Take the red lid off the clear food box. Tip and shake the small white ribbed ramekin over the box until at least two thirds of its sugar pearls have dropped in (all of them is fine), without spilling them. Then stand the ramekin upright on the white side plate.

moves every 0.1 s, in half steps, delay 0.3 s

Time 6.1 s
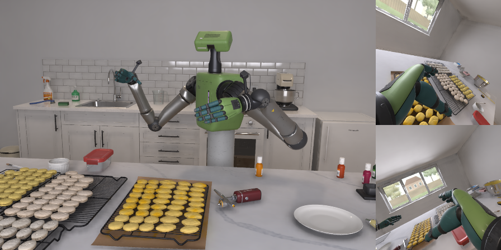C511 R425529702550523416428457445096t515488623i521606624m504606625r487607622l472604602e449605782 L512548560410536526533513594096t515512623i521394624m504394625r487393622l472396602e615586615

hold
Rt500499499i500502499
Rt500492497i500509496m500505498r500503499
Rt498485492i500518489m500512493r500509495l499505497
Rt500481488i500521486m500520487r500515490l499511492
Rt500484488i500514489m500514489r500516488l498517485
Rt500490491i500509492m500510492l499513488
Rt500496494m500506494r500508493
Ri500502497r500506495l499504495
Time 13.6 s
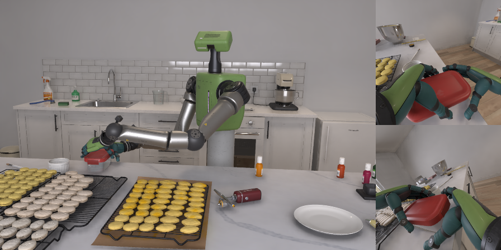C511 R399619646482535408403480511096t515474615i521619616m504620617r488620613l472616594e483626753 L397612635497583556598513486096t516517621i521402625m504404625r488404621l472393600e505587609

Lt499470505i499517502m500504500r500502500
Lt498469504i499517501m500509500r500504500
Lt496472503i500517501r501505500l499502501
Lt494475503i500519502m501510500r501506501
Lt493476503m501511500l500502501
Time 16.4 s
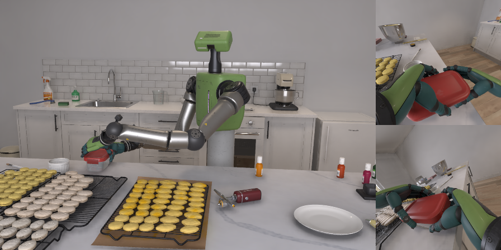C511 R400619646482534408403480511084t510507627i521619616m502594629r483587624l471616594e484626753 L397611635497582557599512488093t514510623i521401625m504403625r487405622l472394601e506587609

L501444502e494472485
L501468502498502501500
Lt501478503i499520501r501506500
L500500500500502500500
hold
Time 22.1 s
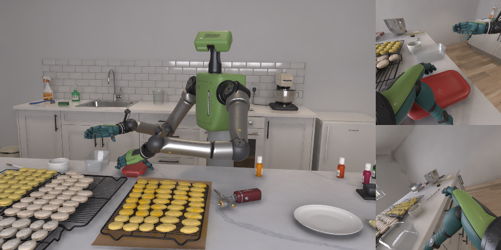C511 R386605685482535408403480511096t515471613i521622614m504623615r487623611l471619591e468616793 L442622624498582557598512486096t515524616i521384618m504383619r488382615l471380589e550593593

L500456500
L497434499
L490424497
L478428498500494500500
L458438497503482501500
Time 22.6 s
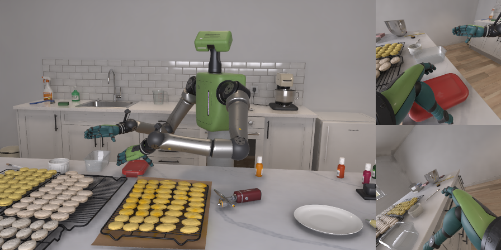C511 R386605685482535408403480511096t515471613i521622614m504623615r487623611l471619591e468616793 L441616624498582557598512486096t515523617i521383618m504383619r488382615l472385595e550592592

L442452495504472500500
L429464493506466500500
L422472494507464502500
L420476492505462502500
L422482492504462500500
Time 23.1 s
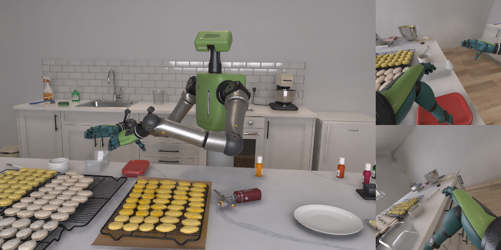C511 R386605685482535408403480511096t515471613i521622614m504623615r487623611l471619591e468617793 L431599623489581558599512501096t515524617i521383618m504383619r488382615l472385595e543587590

L429488493504464500500
L434492496505462502500
L440496495505462502500
L443500496504462500500
L445506498506464500500e459506527
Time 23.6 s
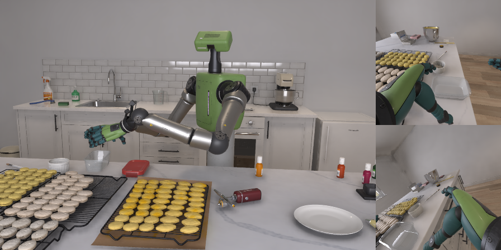C511 R386605685482535408403480511096t515471613i521622614m504623615r487623611l471619591e468617793 L409594621470578555593511535096t515524617i521383618m504382619r488382615l472386595e529586594

L447506497507464502500
L447504495505462502500
L445504498504462500500
L445504498504462500500
L447504497504462500500
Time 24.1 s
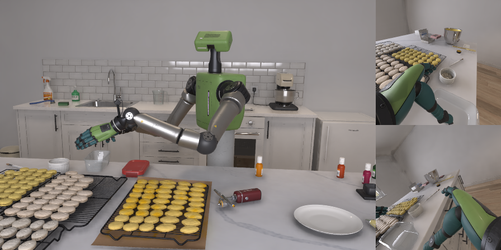C511 R386605685482535408403480511096t515471613i521622614m504623615r487623611l471619591e468617793 L393594620451574546575509565096t515524617i521383618m504382619r488382615l472386595e518589601

L447504497506462500500
L445504498506464500500
L445504498504464500500
L445504498504462500500
L446504499504462500500
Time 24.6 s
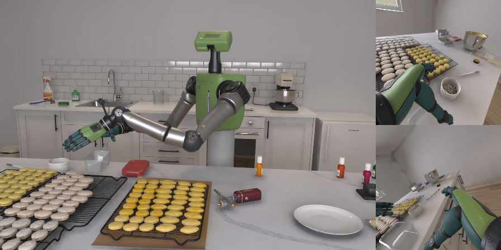C511 R386605685482535408403480511096t515471613i521622614m504623615r487623611l471619591e468617793 L378595618438572531549504587096t515524617i521383618m504382619r488382615l472386595e503590614

L455504500504470500500
L477502500503484501500
hold
hold
hold
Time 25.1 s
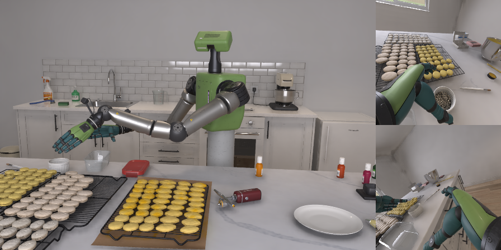C511 R386605686482535408403480511096t515471613i521622614m504623615r487623611l471619591e468617793 L365595618430570515521500598096t515524617i521383618m504382619r488382615l472386595e487583629

hold
L489534504499500498500t500499501i500503502m500503502r500503502l500502502
L478566509t500495502i500506503m500505503r500506504l500505504e487498522
L472580511t500495502i500506503m500505503r500506504
L473574508t500496502i500504503m500504503r500504502l500504503
L479558508
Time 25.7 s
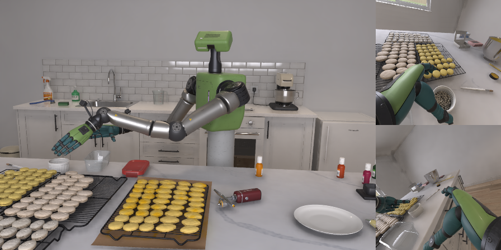C511 R386605685482535408403480511096t515471613i521622614m504623615r487623611l471619591e468616793 L363601618431571514520500598096t515523617i521385619m504384620r488383616l472387596e486583631

L487540505t500499501e485484521
L490532502t500499501m500501500e486478514
L490528502t500499501e485478517
L494516502
hold
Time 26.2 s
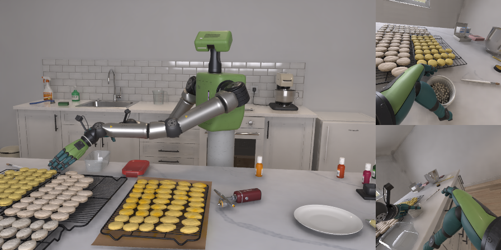C511 R386605685482535408403480511096t515471613i521622614m504623615r487623611l471619591e468617793 L357617620431571514520500598096t515518620i521390622m504389623r488389619l472392600e482580639

Lt500499500
L500500500499500498500
hold
hold
Lt500498501i500505502m500503501r500503502l500505503
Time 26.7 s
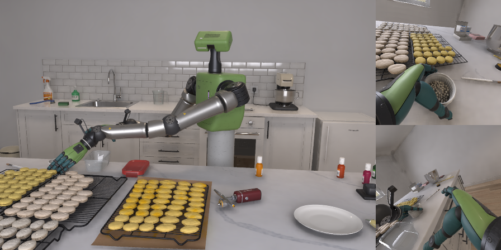C511 R386605685482535408403480511096t515471613i521622614m504623615r487623611l471619591e468617793 L356620620431571514520500598096t515517621i521390622m504390623r488389619l472392600e480578641

Lt500492503i500510503m500508502r500508502l500508505
Lt500489504i500513503m500512502r500512502l500510506
Lm500510501r500511501
Lt500505498i500510500m500511500r500511500l500506503
Li500499500m500512500r500512500l500509503
Lm500512500r500512500l500510503
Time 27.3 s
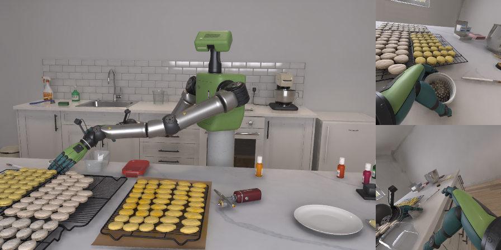C511 R386605685482535408403480511096t515471613i521622614m504623615r487623611l471619591e468616793 L356620620431571514520500598096t515510623i521400625m504398625r488397621l472399604e480578641

Lt500496501i500504500m500501500r500504500l500504502
Lt500479505i500515501m500501500l500499500
Lt501464504i500521500m500504499
Lt501464503i500518500m500510499r500507500
Lt501467502i499523499m500517498r500509500
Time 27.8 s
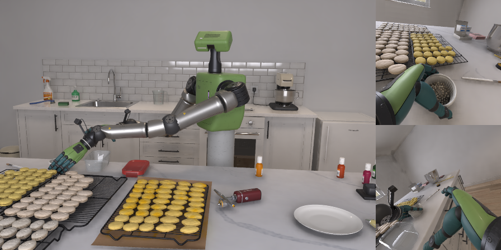C511 R386605685482535408403480511096t515471613i521622614m504623615r487623611l471619591e468616793 L356620620431571513520500598093t515515621i521403626m504411625r488413622l472412609e480577641

Lt500464503i499526498m501519498l500506500
hold
hold
L498472501503500501500e501490485
L498442501e502482471
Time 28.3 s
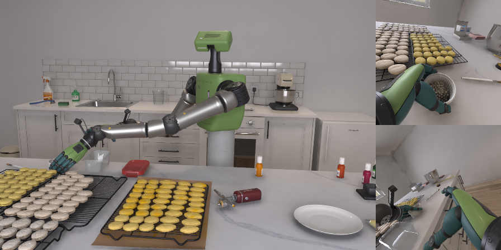C511 R386605685482535408403480511096t515471613i521622614m504623615r487623611l471619591e468617793 L356619620431571513520501598082t516506624i521409625m504409625r488411622l473412609e480577641

L500424500e505482468
L504428500e507488469
L509440496498512501500
L513452495497526499500
L519472493497534497500
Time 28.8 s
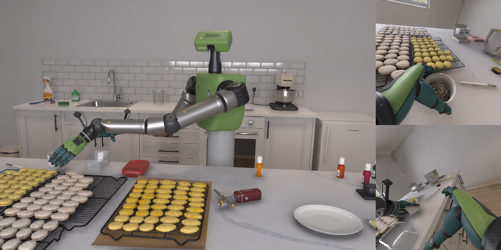C511 R386605685482535408403480511096t515471613i521622614m504623615r487623611l471619591e468616793 L356610620431571514519500598085t516508624i520409625m504408626r488411622l473416609e480575637

L520480497495536498500
L522488496493536498500t499462502
L521488494493538498500
L523488493495536498500
L522486496495536498500
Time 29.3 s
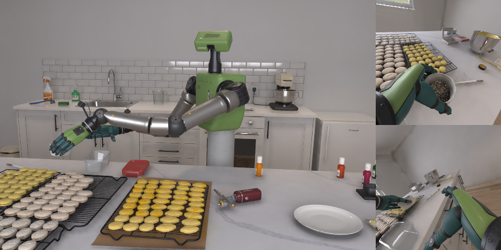C511 R386605685482535408403480511096t515471613i521622614m504623615r487623611l471619591e468616793 L360599620436573526541502591085t516508624i520409625m504408626r488411622l473416609e486576625

L522486496494536496500
L521486494494536496500
L521488494495536498500
L522488496495536498500
L522488496495536498500
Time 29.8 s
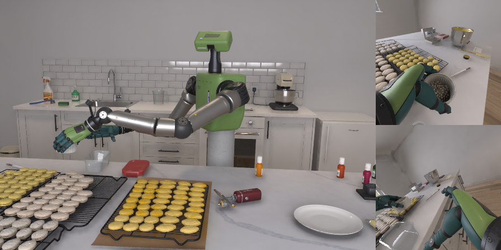C511 R386605685482535408403480511096t515471613i521622614m504623615r487623611l471619591e468616793 L367596619450576542569506572083t515506624i520409625m504408626r488412622l473416609e493575615

L522488496493534498500
L525492497489528498500
L530494499482520498500
L534498500474512499500t499465502i500526498
L537502501468504500500
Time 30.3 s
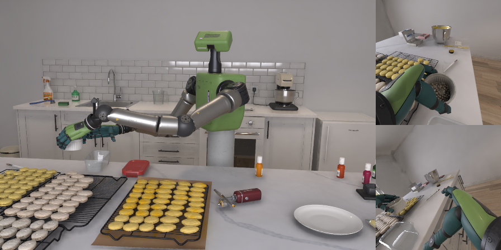C511 R386605685482535408403480511096t515471613i521622614m504623615r487623611l471619591e468616793 L373593618467580551589508545083t515506624i520409625m504408626r488412622l473416609e495572611

L538504505464500501500
L538506505465500503500
L540508504465500503500
L542506503464500501500
L540504504464500501500
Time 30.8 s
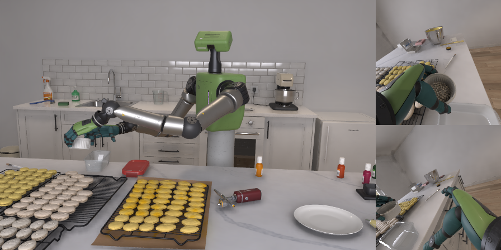C511 R386605685482535408403480511096t515471613i521622614m504623615r487623611l471619591e468616793 L383593618472591532593517533083t515507624i521409625m504409626r488412622l473416609e502573604

L536506503468500501500
L522506502481500501500
Lt499466503
hold
hold
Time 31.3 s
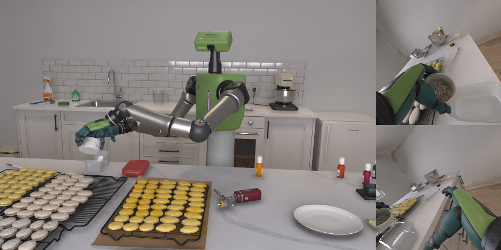C511 R386605685482535408403480511096t515471613i521622614m504623615r487623611l471619591e468616793 L393595617470595501592529526083t515507624i521409625m504409626r488412622l473416609e511575598

hold
hold
hold
L501496504485502499500
L502496510472502500500
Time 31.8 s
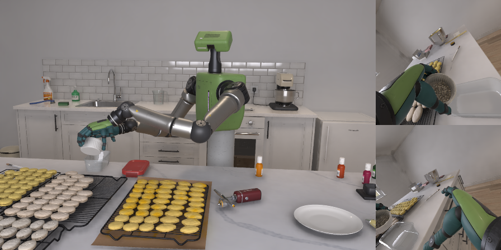C511 R386605685482535408403480511096t515471613i521622614m504623615r487623611l471619591e468617793 L394596617470595498592530525085t515509624i521409625m504409626r488412622l473416609e511576598

L501498513467502502500e491492504
L501502513467500502500e491494504
L502502510467500502500
L501502515467500502500
L501504513467500502500
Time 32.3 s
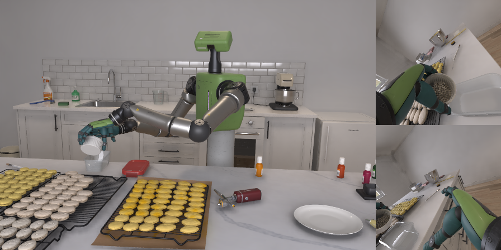C511 R386605685482535408403480511096t515471613i521622614m504623615r487623611l471619591e468617793 L394595618469593483592534518085t515509624i521410625m504409626r488412622l473416609e510575598

L501508515467500502500t499465503r501507500
L501508515467500502500
L501508515467500502500
L502508516467500502500
L501508515468500501500
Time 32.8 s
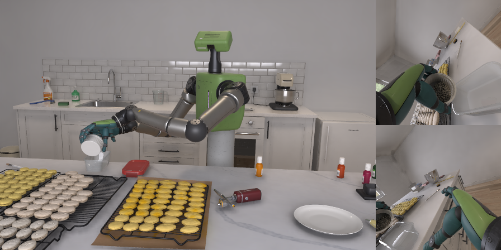C511 R386605685482535408403480511096t515471613i521622614m504623615r487623611l471619591e468617793 L394596621467583454591540507084t515509624i521410625m504409626r488412622l473416609e507576601

L501508513472500500500
L500504511477500500500
L502502510477500500500e490496506
L501500508477500502500
L501500508479500502500t500466503m499517497
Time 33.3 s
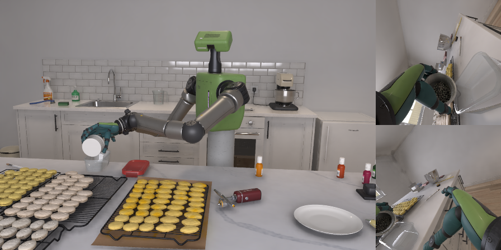C511 R386605685482535408403480511096t515471613i521622614m504623615r487623611l471619591e468617793 L395598623466565432591542494084t515508624i521410625m504409626r488412622l473416609e504578605

L502502510479500502500
L502502510477500502500
L500504511477500500500
L499502509478500500500
L502502510479500502500
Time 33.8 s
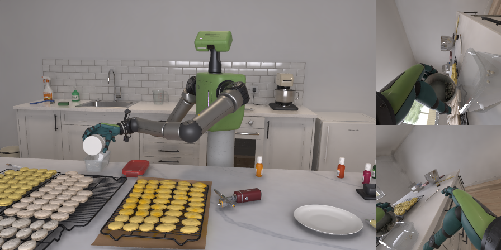C511 R386605685482535408403480511096t515471613i521622614m504623615r487623611l471619591e468617793 L395598626465549420590541486084t516508624i521410625m504409626r488413622l473416609e501578607

L501502508479500502500
L501504508479500502500
L501502508479500502500
L502502510479500502500e490496508
L500496511
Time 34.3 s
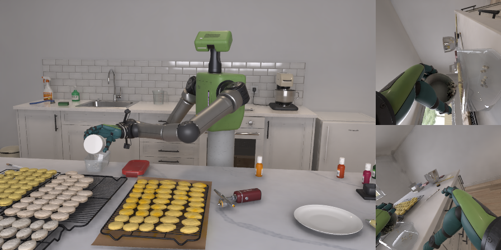C511 R386605685482535408403480511096t515471613i521622614m504623615r487623611l471619591e468617793 L395598628464531412589539477084t516508624i521410625m503409626r488413622l473416609e499579610

L499492509496500500500
L499496498t497466503i499526498m501517497
L500504489
L500500496
L501494508
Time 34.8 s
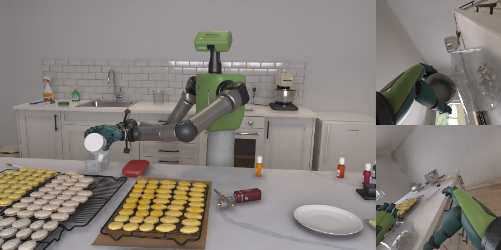C511 R386605685482535408403480511096t515471613i521622614m504623615r487623611l471619591e468617793 L395597630464519409589536472084t517508624i521410625m503409626r488413622l473416609e497578612

L500498504
L500506489
L501504491
L501498502
hold
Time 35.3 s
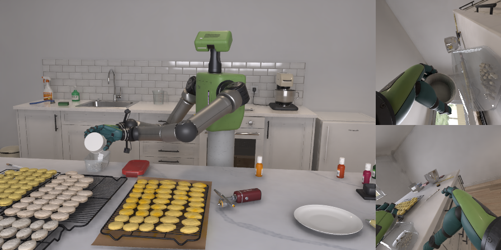C511 R386605686482535408403480511096t515471613i521622614m504623615r487623611l471619591e468617793 L395597630464519409589536472084t516508624i521410625m504409626r488413622l473416609e497579611

hold
L500498500
hold
L500498500504500500500
L499492492523500500500
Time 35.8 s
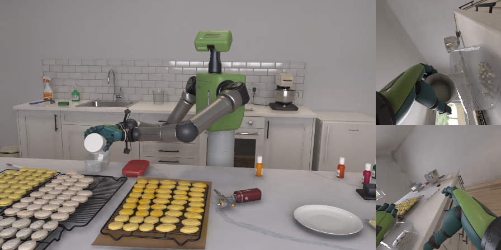C511 R386605685482535408403480511096t515471613i521622614m504623615r487623611l471619591e468617793 L395598629464519409589536472084t516508624i521410625m504409626r488413622l473416609e498579611

L499484481544500496500
L500480477554500496500e518484474
L498480479554500496500e518482474
L498478479554500496500e518486476
L498478477556500495500e521490477
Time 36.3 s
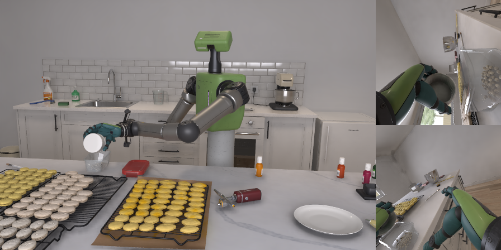C511 R386605685482535408403480511096t515471613i521622614m504623615r487623611l471619591e468616793 L395596627464539415590540481084t516508624i521410625m504409626r488413622l473416609e500578609

L498480479557500497500e519490478
L500482477555500498500
L500482477554500496500
L500482477556500495500
L498482477556500495500
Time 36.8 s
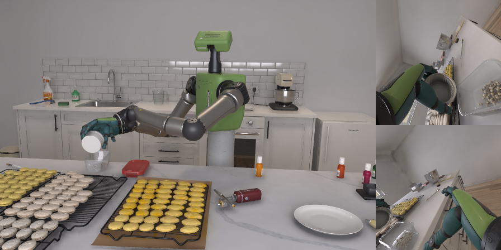C511 R386605685482535408403480511096t515471613i521622614m504623615r487623611l471619591e468616793 L394593622467578447591541503084t516508624i521410625m504409626r488413622l473416609e505575603

L500484477552500497500
L499490485532500499500
hold
hold
hold
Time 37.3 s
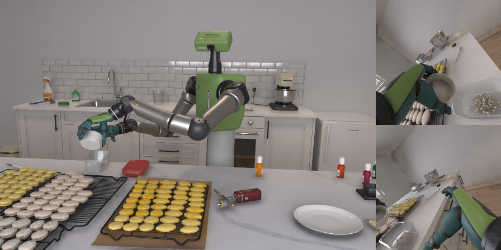C511 R386605685482535408403480511096t515471613i521622614m504623615r487623611l471619591e468617793 L394589617470595491593532521084t515508624i521410625m504409626r488413622l473416609e509573598

L525488458501492504500e530494478
L549478415503482507500e560490460
L561474391505478509500
L557474397505480507500
L559476402505480507500
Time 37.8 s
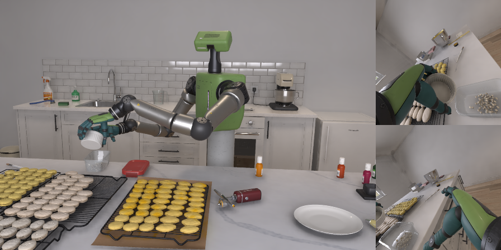C511 R386605686482535408403480511096t515471613i521622614m504623615r487623611l471619591e468617793 L397587611468595492591533526084t515508624i521410625m504409626r488413622l473416609e512573596

L564474400505480509500
L568476405505480509500e576484470
L573476405505476509500e578480474
L574478409505478509500e576482479
L576478408505478509500e577480483
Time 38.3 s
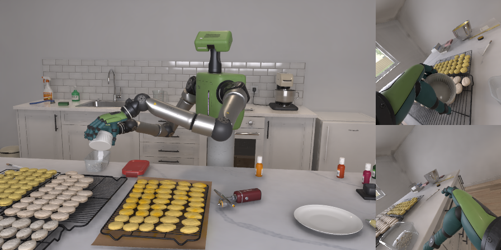C511 R386605685482535408403480511096t515471613i521622614m504623615r487623611l471619591e468616793 L414581583463592490581538544084t515508624i521410625m504409626r488413622l473416609e531571586

L580480413505476509500
L585484420504474509500
L589486420505474509500
L588486423505476509500
L589488425505476509500
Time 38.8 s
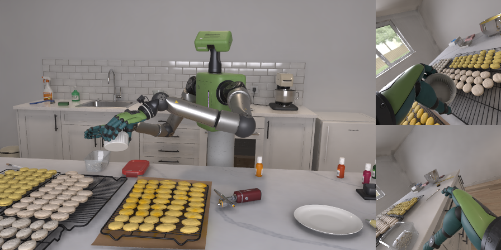C511 R386605685482535408403480511096t515471613i521622614m504623615r487623611l471619591e468616793 L435575559457589486566541563084t515508624i521410625m504409626r488413622l473416609e553565581

L596490426506474510500
L599492429506472510500
L597494435506472510500t500465503r500506500
L601496435506472510500
L601498440506472510500
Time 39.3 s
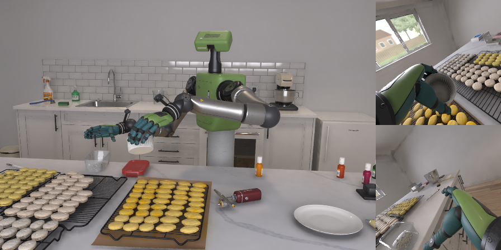C511 R386605685482535408403480511096t515471613i521622614m504623615r487623611l471619591e468616793 L460572538453586480545542579084t515508624i521410625m504409626r488413622l473416609e575556581

L604500443506470510500e558432527
L606504448508470510500
L610506451506470510500
L610508451506470510500
L609510456507470512500
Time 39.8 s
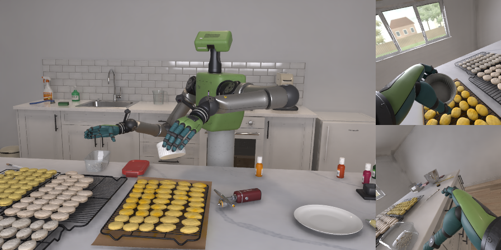C511 R386605685482535408403480511096t515471613i521622614m504623615r487623611l471619591e468616793 L488572521451583472517540590084t515508624i521410625m504409626r488412622l473416609e594537587

L610514462509470512500
L615516464509468512500
L614516467507468512500
L613518469506468510500
L612518474506468510500
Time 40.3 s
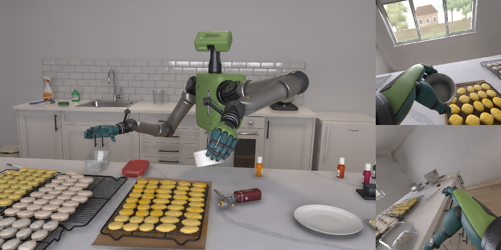C511 R386605685482535408403480511096t515471613i521622614m504623615r487623611l471619591e468616793 L518575508450579464487534593084t515508624i521410625m504409626r488412622l473416609e605525595

L616520479509468512500
L616522483509468512500
L615524488507468512500
L616526489507468512500
L613526493509468512500
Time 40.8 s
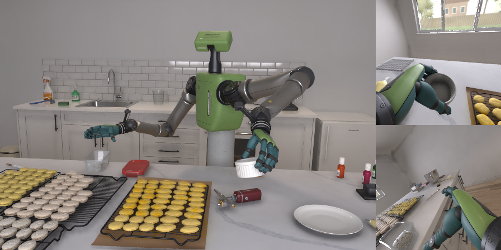C511 R386605685482535408403480511096t515471613i521622614m504623615r487623611l471619591e468616793 L549580501453576455456524587084t515508624i521410625m504409626r488412622l473416609e613521603

L613526497509466512500
L614526505509466512500
L614526507507468512500
L617528508507466512500e510492513
L608526508508468510500
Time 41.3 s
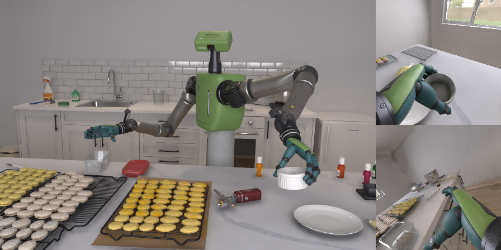C511 R386605685482535408403480511096t515471613i521622614m504623615r487623611l471619591e468616793 L581587498459575447430511570084t515508624i521409625m504409626r488412622l473416609e619520609

L566514504505480507500
hold
L500500500
hold
L501504502
